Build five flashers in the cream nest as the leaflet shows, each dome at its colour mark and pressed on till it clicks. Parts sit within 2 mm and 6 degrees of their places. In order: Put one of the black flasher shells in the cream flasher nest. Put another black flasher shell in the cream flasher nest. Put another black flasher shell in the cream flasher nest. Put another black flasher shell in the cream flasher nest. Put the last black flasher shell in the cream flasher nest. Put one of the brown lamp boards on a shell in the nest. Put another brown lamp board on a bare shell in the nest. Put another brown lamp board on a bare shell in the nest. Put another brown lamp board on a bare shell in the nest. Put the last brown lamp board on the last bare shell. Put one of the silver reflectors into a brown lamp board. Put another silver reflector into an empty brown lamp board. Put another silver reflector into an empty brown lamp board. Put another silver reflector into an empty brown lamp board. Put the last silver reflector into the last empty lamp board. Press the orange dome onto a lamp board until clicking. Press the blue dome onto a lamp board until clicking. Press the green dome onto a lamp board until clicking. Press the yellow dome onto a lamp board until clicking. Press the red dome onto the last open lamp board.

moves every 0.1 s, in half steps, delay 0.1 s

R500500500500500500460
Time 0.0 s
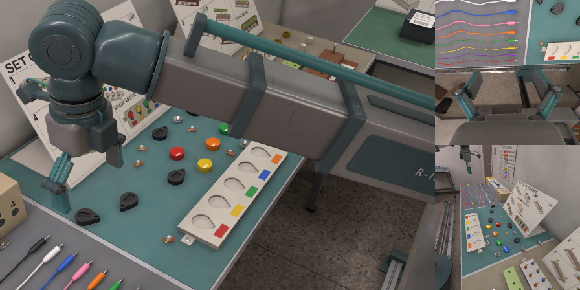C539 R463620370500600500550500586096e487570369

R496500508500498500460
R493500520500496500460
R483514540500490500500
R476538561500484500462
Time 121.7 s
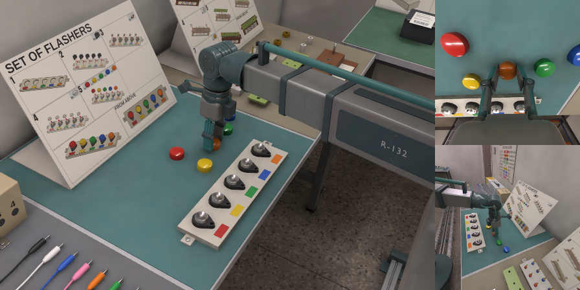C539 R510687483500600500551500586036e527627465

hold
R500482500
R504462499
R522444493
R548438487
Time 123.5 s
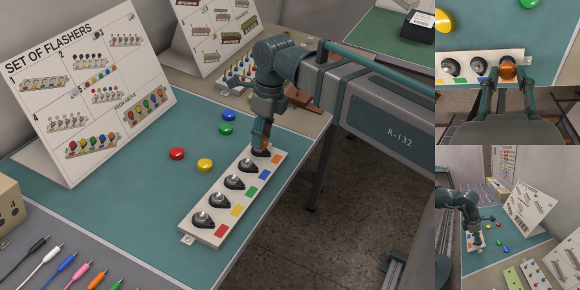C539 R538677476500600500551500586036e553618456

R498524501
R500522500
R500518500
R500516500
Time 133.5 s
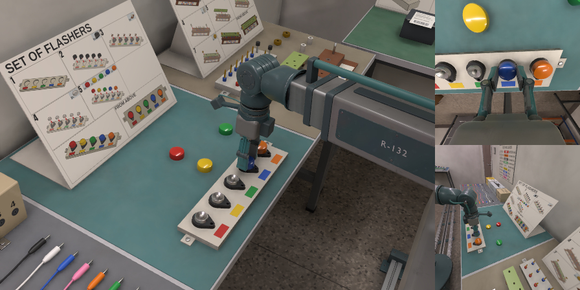C539 R530682461500600500551500586036e546622443

hold
hold
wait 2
R500502500
R500506500
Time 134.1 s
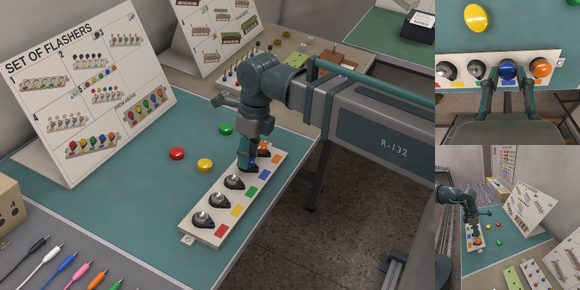C539 R530681461500600500551500586036e546621443

hold
R500506500500500500514
hold
hold
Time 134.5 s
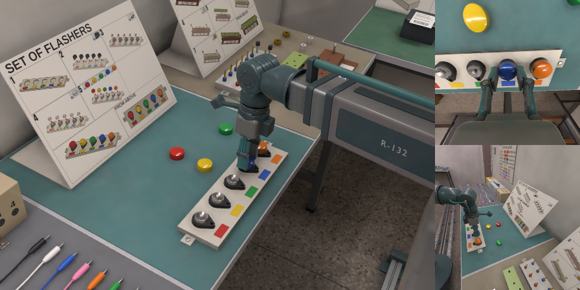C539 R530682461500600500551500586036e546622443

hold
hold
hold
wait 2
R500488500
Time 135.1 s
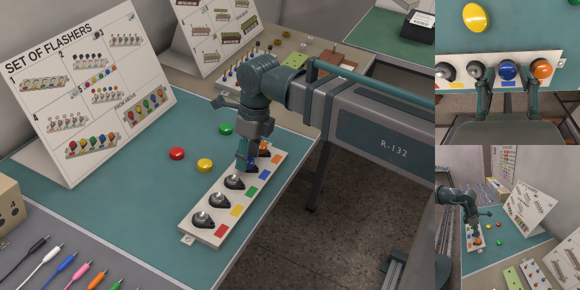C539 R530682461500600500551500586050e546622443

R500474503
R494466519
R487466542
R476478578
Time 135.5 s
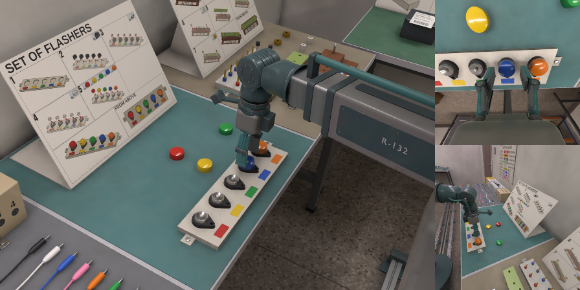C539 R529678462500600500551500586050e546619443

R466490608
R460500633
R457508642
R460520633
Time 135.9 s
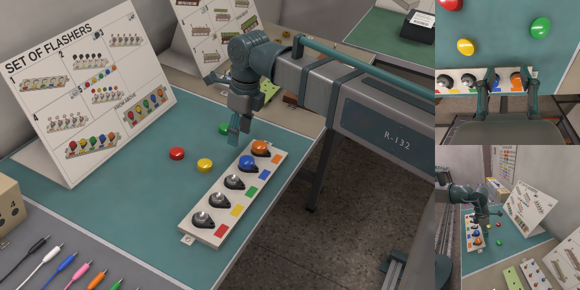C539 R524676479500600500551500586050e541617458

R467532612
R477532580
R486526548
R492514523
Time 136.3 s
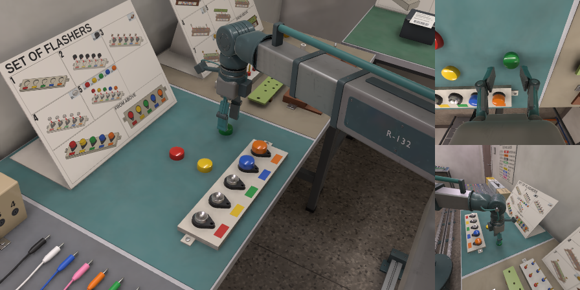C539 R519681497500600499551500586050e534621476

hold
hold
hold
R500508500
R500518500
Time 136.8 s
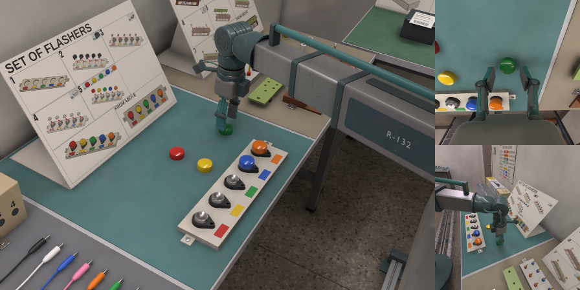C539 R518682499500600500551500586050e533623479

R500524500
R500524500
R500518500
R500514500
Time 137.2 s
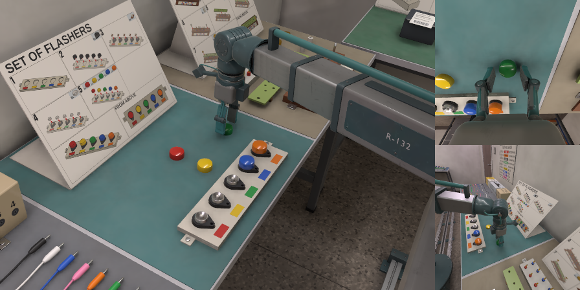C539 R518685499500600500551500586050e533625479

hold
hold
hold
R500500500500500500476
hold
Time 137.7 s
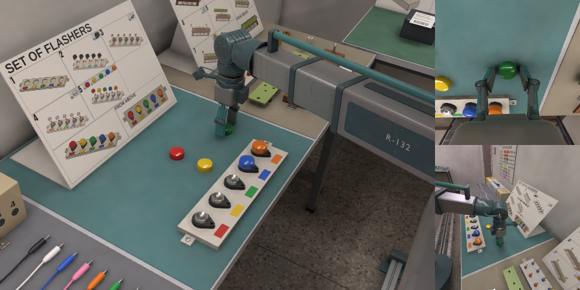C539 R518687499500600500551500586050e533627479

hold
hold
hold
hold
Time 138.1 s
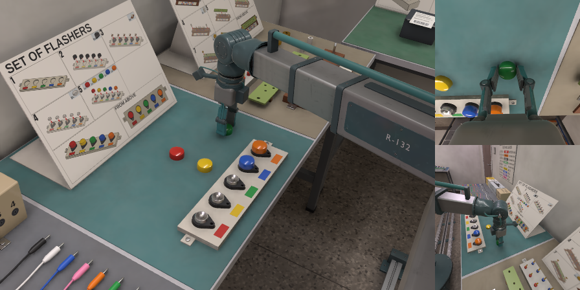C539 R518687499500600500551500586037e533627479

hold
hold
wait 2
R500482500
R500464497
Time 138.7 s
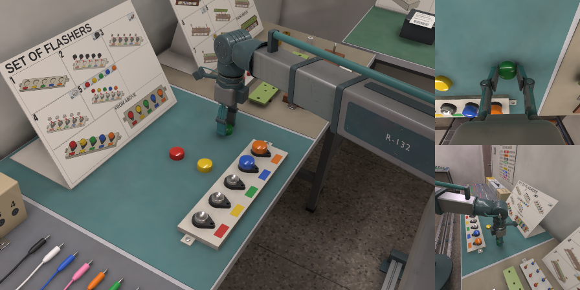C539 R518687499500600500551500586036e533627479

R503444480
R502438456
R504446419
R505462386
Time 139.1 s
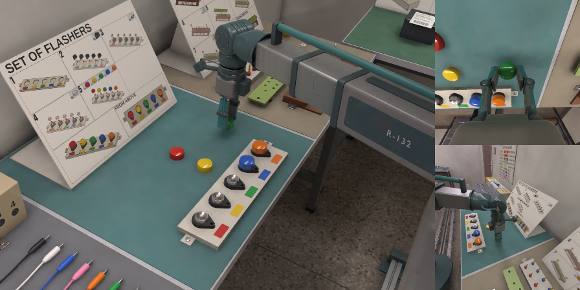C539 R518678495500600500551500586036e533621477

R508480361
R510492347
R509498343
R508500344
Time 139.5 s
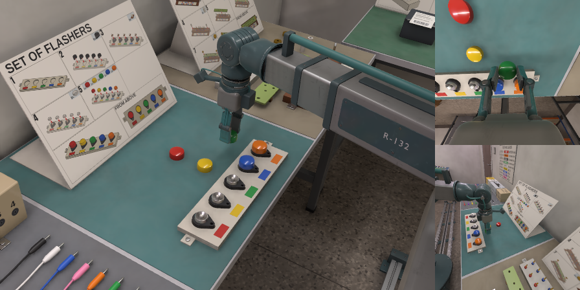C539 R519675473500600500551500586036e536616458

R507502360
R507506382
R506510418
R504512449
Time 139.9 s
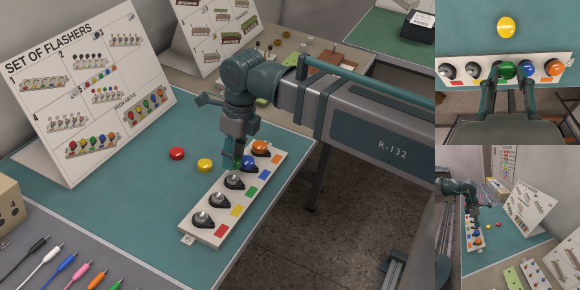C539 R521675451500600500551500586036e539616436

R501510474
hold
hold
R500500500
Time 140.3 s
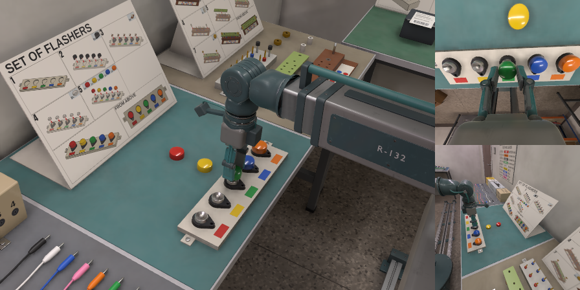C539 R521677446500600500551500586036e540618430

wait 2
R500508500
R500518500
R500524500
R500526500
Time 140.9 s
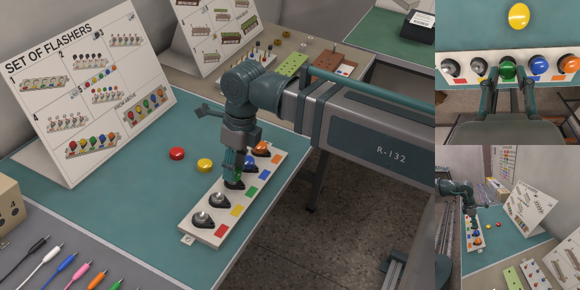C539 R521678446500600500551500586036e540618430

R500522500
R500518500
R500516500
R500518500
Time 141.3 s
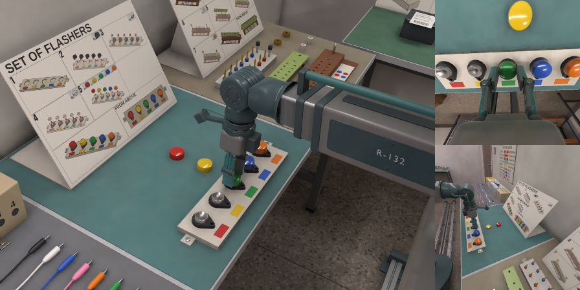C539 R521681446500600500551500586036e540621431

R500520500
R500522500
hold
hold
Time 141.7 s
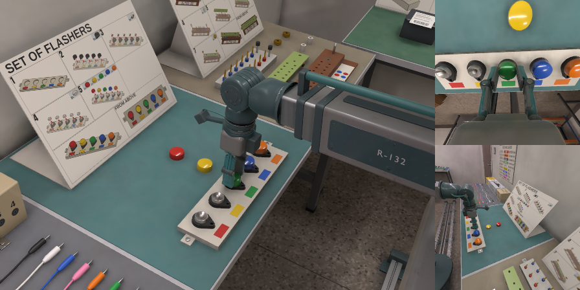C539 R521682446500600500551500586036e540622431

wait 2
R500512500
R500504500
R500498500
R500494500
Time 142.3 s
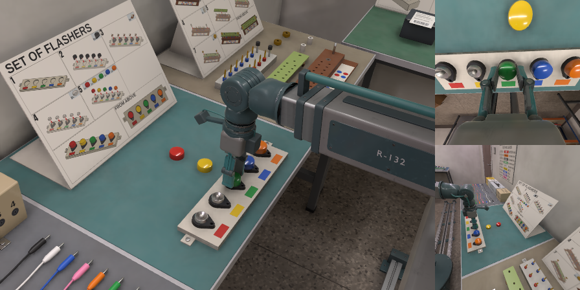C539 R521682446500600500551500586036e540622431

R500492500
hold
hold
hold
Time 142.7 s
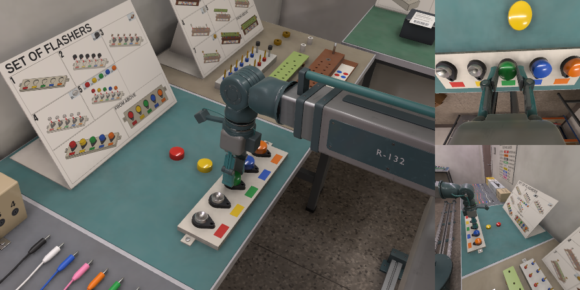C539 R521681446500600500551500586036e540621431

hold
R500502500
R500506500
hold
R500506500500500500513
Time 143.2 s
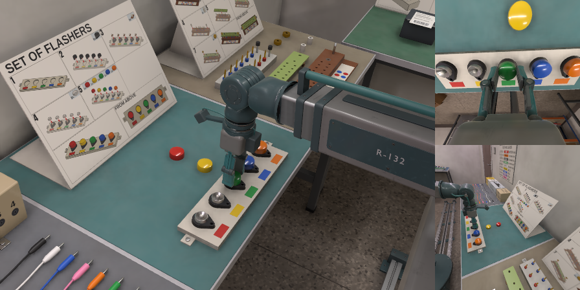C539 R521681446500600500551500586036e540621431

hold
hold
hold
hold
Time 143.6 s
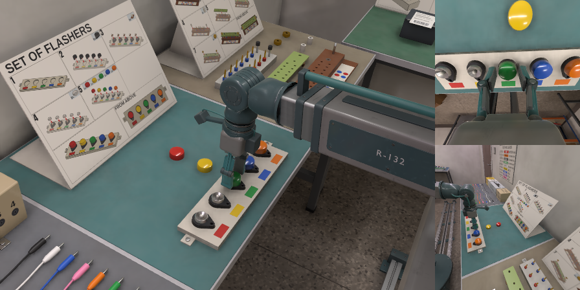C539 R521682446500600500551500586049e540622431

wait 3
R500488500
R497474502
R487466512
R473468528
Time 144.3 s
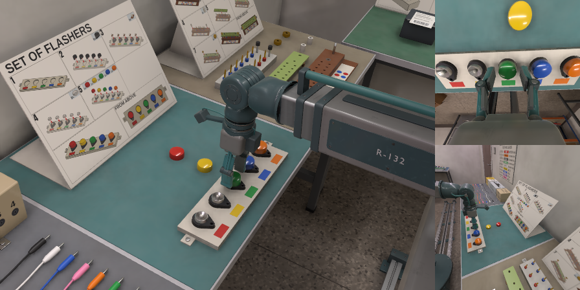C539 R521680446500600500551500586049e540621431

R452482549
R435498567
R430516570
R435530564
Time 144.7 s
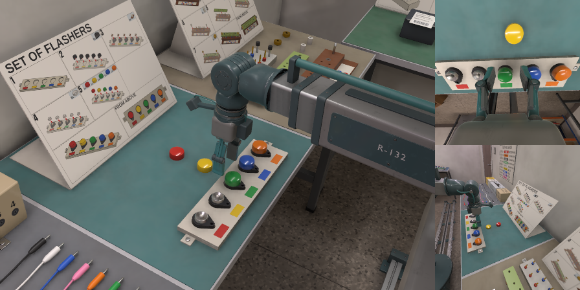C539 R515677452500600500551500586049e534618437

R452532546
R468526531
hold
hold
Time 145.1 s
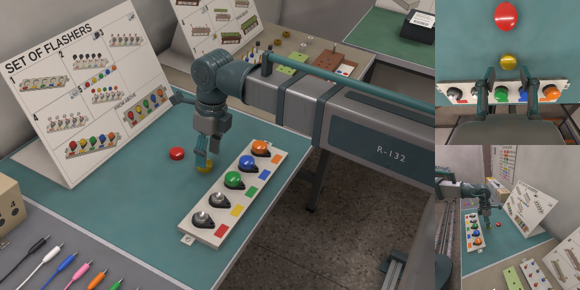C539 R506681461500600500551500586049e525622445

hold
hold
R500510500
R500518500
R500524500
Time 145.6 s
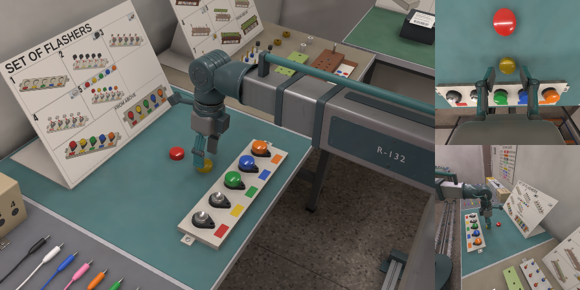C539 R505682462500600500551500586049e524622446

R500524500
R500520500
R500514500
R500508500
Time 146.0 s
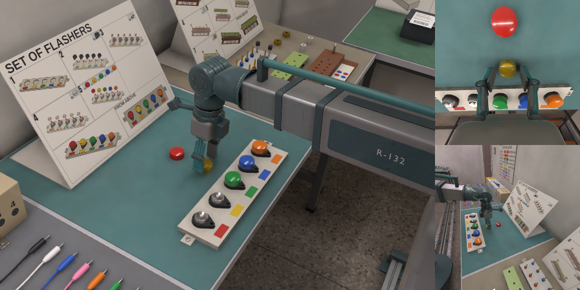C539 R505686462500600500551500586049e524626446

hold
hold
R500500500500500500477
hold
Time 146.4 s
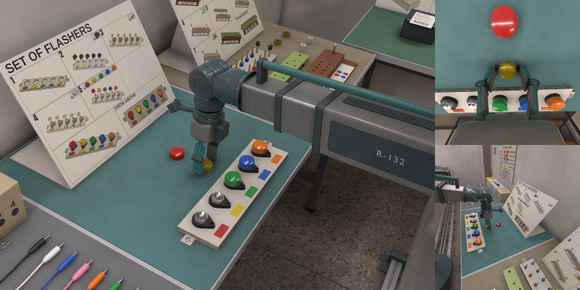C539 R505687462500600500551500586049e524626446

hold
hold
hold
hold
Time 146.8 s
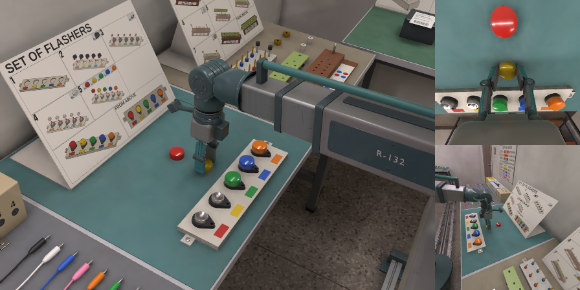C539 R505687462500600500551500586037e524626446

hold
hold
R500482500
R500462497
R504444485
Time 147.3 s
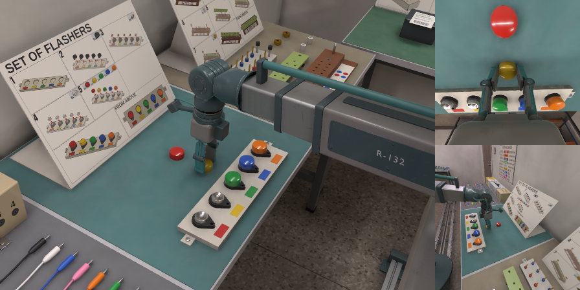C539 R505686462500600500551500586036e524626446

R508438467
R516448438
R521464412
R527480392
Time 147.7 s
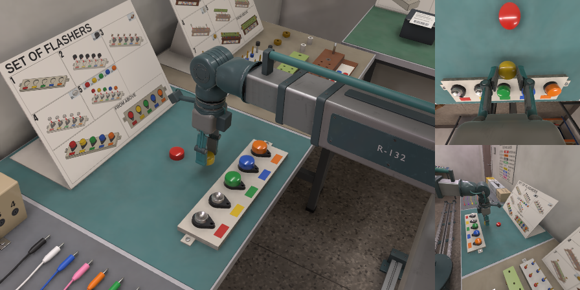C539 R506677458500600500551500586036e525618442

R529492386
R528500394
R523506410
R515510436
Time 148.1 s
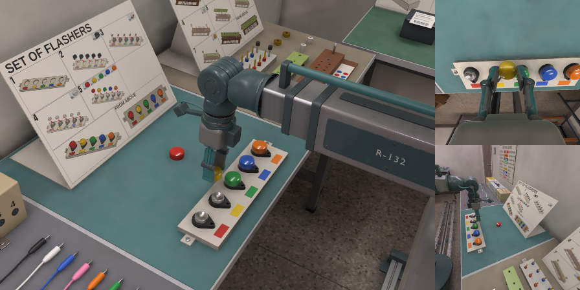C539 R510675440500600500551500586036e531616426

R510512460
R504510479
hold
hold
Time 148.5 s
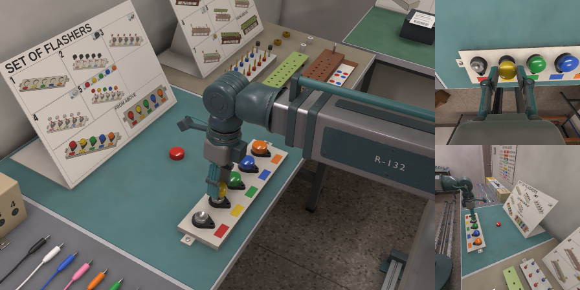C539 R513676432500600500551500586036e534617419

hold
R500510500
R500518500
R500524500
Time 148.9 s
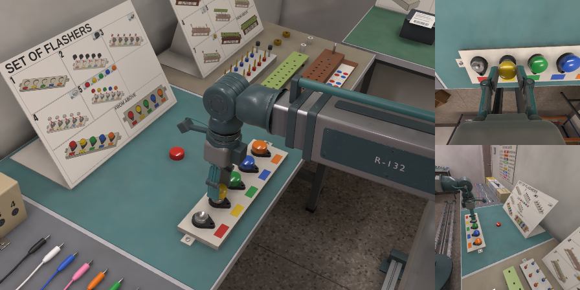C539 R513677431500600500551500586036e534618418

R500524500
R500520500
R500518500
R500516500
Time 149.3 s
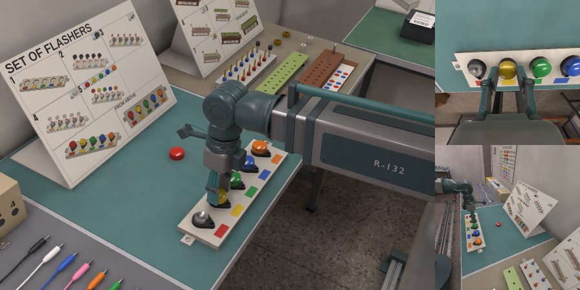C539 R513681431500600500551500586036e534621419

R500518500
R500520500
R500524500
hold
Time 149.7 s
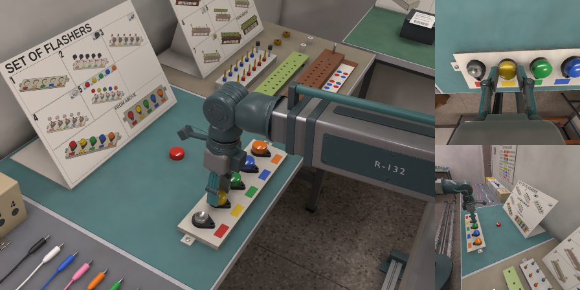C539 R513682431500600500551500586036e534622419

R500522500
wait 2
R500512500
R500504500
R500498500
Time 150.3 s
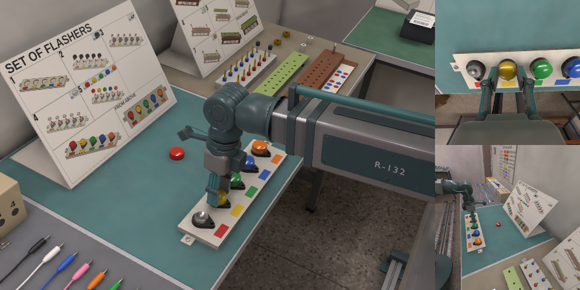C539 R513682431500600500551500586036e534622419

R500494500
R500492500
hold
hold
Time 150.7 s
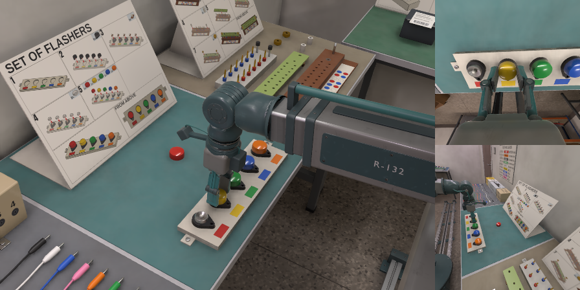C539 R513681431500600500551500586036e534621419

hold
hold
R500504500
R500506500
hold
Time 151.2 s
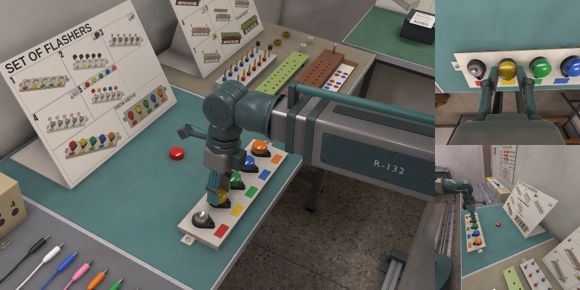C539 R513681431500600500551500586036e534621419

R500506500500500500513
hold
hold
hold
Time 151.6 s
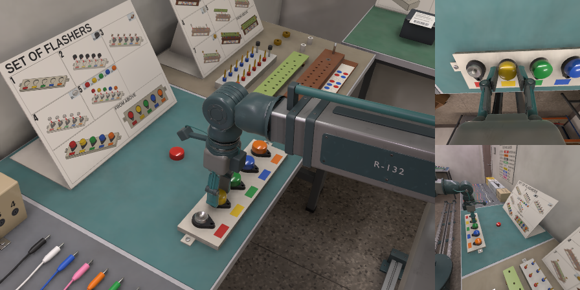C539 R513682431500600500551500586043e534622419

hold
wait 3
R500486500
R498474504
R489466516
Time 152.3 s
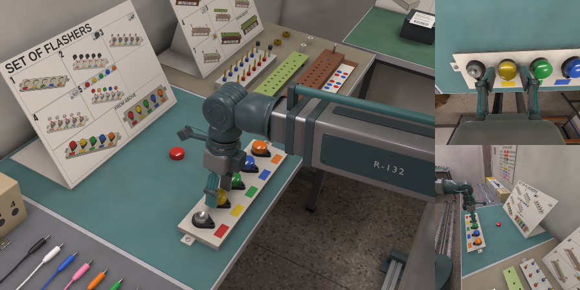C539 R513682431500600500551500586049e534622419

R478468534
R461478562
R448488587
R435496607
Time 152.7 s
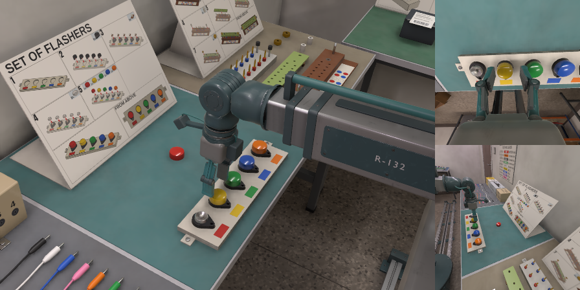C539 R510677436500600500551500586049e531618423

R428500617
R423504621
R425508619
R433520608
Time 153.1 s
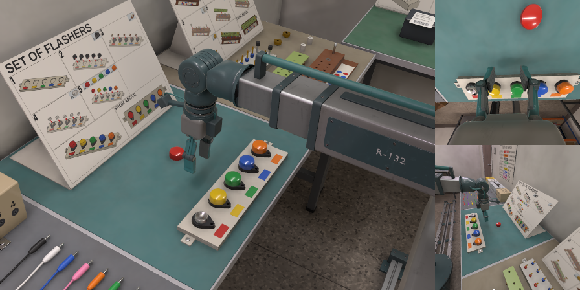C539 R499676454500600499551500586049e519618439

R446530591
R463532563
R476526538
R489514518
